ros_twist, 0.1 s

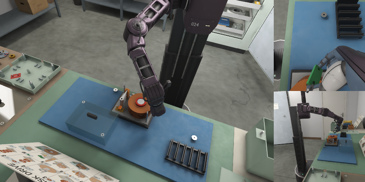R 476 -171 134, -68 -22 -70, 49 57 -66, 27, tips 13 11 105, 13 62 105, 5 38 53, -9 36 47, -18 35 43. Base. Camera 995 -226 799, -67 -6 -74, -14 99 5

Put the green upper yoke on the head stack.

twist: {linear: {x: -0.015, y: -0.199, z: 0.058}, angular: {x: 0.90, y: -0.41, z: 0.60}}
gripper: {position: 0.012}
thumb: {thumb_x: 0.000, thumb_y: 0.000, thumb_z: 0.000}
index: {index_x: 0.000, index_y: 0.000, index_z: 0.000}
middle: {middle_x: 0.000, middle_y: 0.000, middle_z: 0.000}
ring: {ring_x: 0.000, ring_y: 0.000, ring_z: 0.000}
little: {little_x: 0.000, little_y: 0.000, little_z: 0.000}
cmd_vel: {linear: {x: 0.000, y: 0.000}, angular: {z: 0.00}}
